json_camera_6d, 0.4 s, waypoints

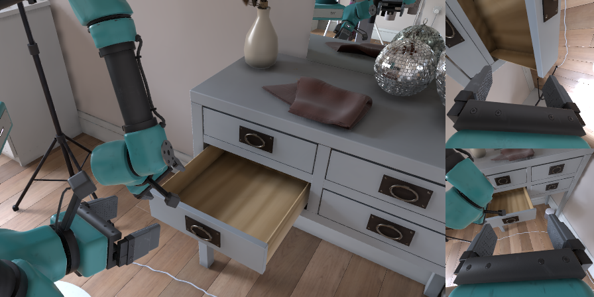R -145 114 578, 63 -17 76, 76 32 -56, 94. L -146 72 900, 31 24 92, -75 66 8, 94. Camera 1290, 0 -81 -58
{"right": {"position": [-0.145, 0.114, 0.578], "rotation": [0.150, -0.931, -0.332, 0.761, 0.323, -0.562], "gripper": 0.094}, "left": {"position": [-0.146, 0.072, 0.900], "rotation": [0.586, 0.713, -0.385, -0.747, 0.659, 0.083], "gripper": 0.094}}

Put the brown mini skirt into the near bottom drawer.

{"right": {"position": [-0.145, 0.114, 0.578], "rotation": [0.150, -0.931, -0.332, 0.761, 0.323, -0.562], "gripper": 0.094}, "left": {"position": [-0.067, 0.013, 0.882], "rotation": [0.802, 0.431, -0.414, -0.569, 0.763, -0.308], "gripper": 0.094}}
